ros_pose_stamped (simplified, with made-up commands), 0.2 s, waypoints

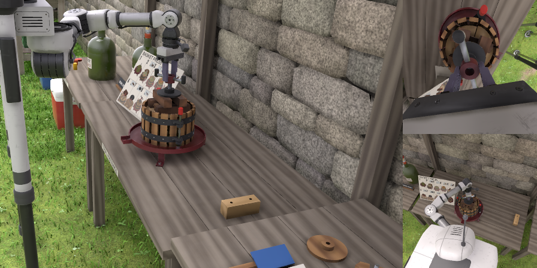R 692 144 305, 0 -1 -100, -87 -50 1, 40. Base. Camera 61 -1405 794, 42 82 -40, 90 -42 7
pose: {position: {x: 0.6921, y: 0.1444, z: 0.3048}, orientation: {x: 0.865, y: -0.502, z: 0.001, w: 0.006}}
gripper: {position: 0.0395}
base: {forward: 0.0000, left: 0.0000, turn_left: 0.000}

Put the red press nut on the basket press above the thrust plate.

pose: {position: {x: 0.6922, y: 0.1443, z: 0.2994}, orientation: {x: 0.865, y: -0.502, z: 0.002, w: 0.005}}
gripper: {position: 0.0298}
base: {forward: -0.0002, left: -0.0002, turn_left: 0.000}
